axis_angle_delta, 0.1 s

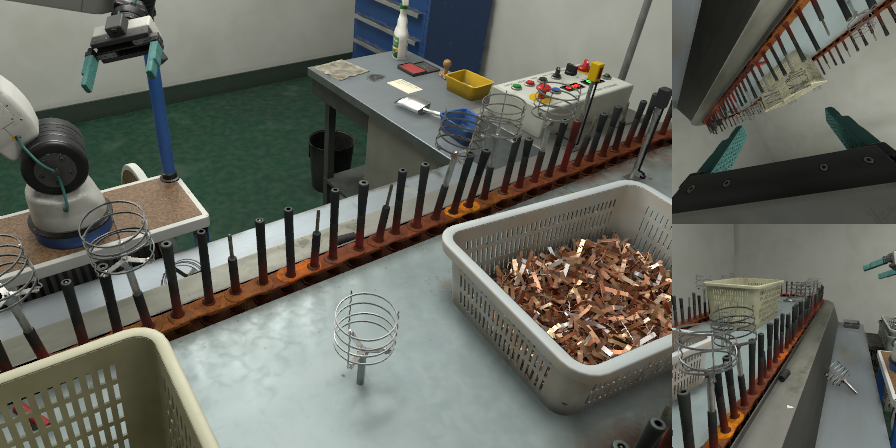R 452 88 477, 82 -44 -37, 54 80 25, 110. Camera 1458 -124 869, -67 45 -59, 54 84 3

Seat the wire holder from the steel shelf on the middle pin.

position: 0.4 -0.2 -2.6; rotation: 0.41 0.58 -0.71 14.2
